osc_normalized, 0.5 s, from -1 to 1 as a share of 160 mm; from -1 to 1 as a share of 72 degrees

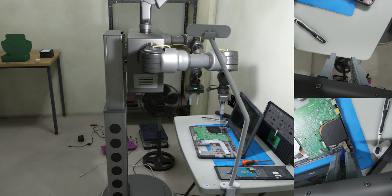R 507 42 127, 3 -1 -100, 18 98 0, 11. L 372 215 115, 0 0 -100, -100 -4 0, 33. Base. Camera 0 -1473 803, 4 93 -36, 100 -4 1

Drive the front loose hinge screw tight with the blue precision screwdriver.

[0.016, -0.005, 0.000, 0.007, 0.009, -0.833, 1.00, 0.000, 0.000, 0.000, 0.000, 0.000, 0.000, 0.40, 0.000, 0.000, 0.000]
